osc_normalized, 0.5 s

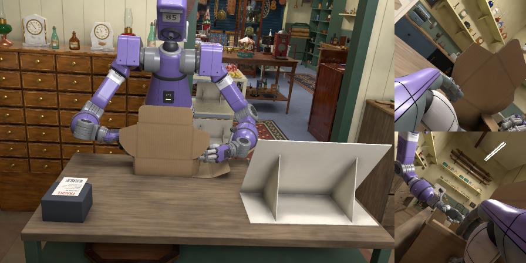R 457 -106 69, 3 65 -76, 5 76 65, 39, tips 15 22 123, 23 76 125, 6 76 124, -10 40 62. L 461 127 77, -3 -100 -8, -99 4 -11, 65, tips 21 -9 125, 24 -89 126, 8 -90 126, -10 -41 62. Base. Camera 1776 22 630, -94 7 -33, 5 100 7

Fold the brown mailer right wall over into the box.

[0.000, 0.000, 0.000, 0.000, 0.000, 0.000, 0.22, -0.005, 0.000, 0.008, 0.000, 0.000, 0.000, 0.000, 0.000, 0.000, 0.000, 0.000, 0.000, 0.002, 0.000, 0.002, 0.005, -0.008, 0.000, -0.11, 0.006, -0.071, -0.004, -0.019, 0.017, 0.000, -0.013, 0.023, -0.007, 0.000, 0.000, 0.000, 0.000, 0.000, 0.000]
